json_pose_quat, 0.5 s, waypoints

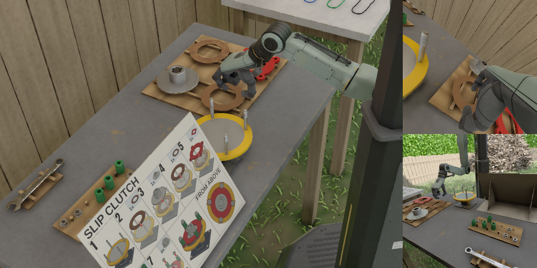R 325 362 62, 0 0 -100, 60 80 0, 27, tips 22 24 129, 22 88 130, 8 53 89, -13 48 80. Base. Camera -979 540 1149, 72 -3 -69, -11 -99 -6
{"arm": {"position": [0.325, 0.362, 0.062], "rotation": [0.001, 0.319, 0.948, 0.001], "gripper": 0.027, "thumb": [0.022, 0.024, 0.129], "index": [0.022, 0.088, 0.130], "middle": [0.008, 0.053, 0.089], "ring": [-0.013, 0.048, 0.080]}, "base": [0.000, 0.000, 0.000]}

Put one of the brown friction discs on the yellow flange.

{"arm": {"position": [0.333, 0.351, 0.031], "rotation": [-0.002, 0.328, 0.945, 0.000], "middle": [0.008, 0.053, 0.090]}}
